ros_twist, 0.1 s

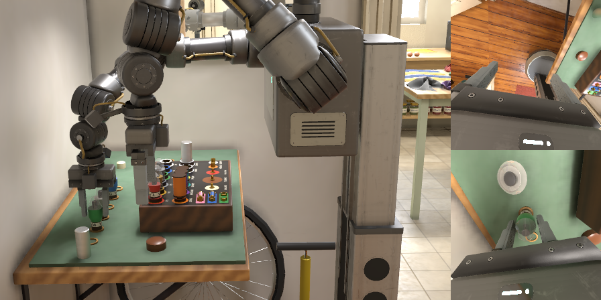R 577 -36 62, 0 0 -100, -100 0 0, 44. L 388 358 273, 0 0 -100, 0 -100 0, 110. Base. Camera 247 1381 644, 0 -96 -29, -100 1 -2

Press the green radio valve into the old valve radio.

right_twist: {linear: {x: 0.000, y: 0.000, z: 0.000}, angular: {x: 0.00, y: 0.00, z: 0.00}}
right_gripper: {position: 0.026}
left_twist: {linear: {x: 0.000, y: 0.000, z: 0.000}, angular: {x: 0.00, y: 0.00, z: 0.00}}
left_gripper: {position: 0.110}
cmd_vel: {linear: {x: 0.000, y: 0.000}, angular: {z: 0.00}}
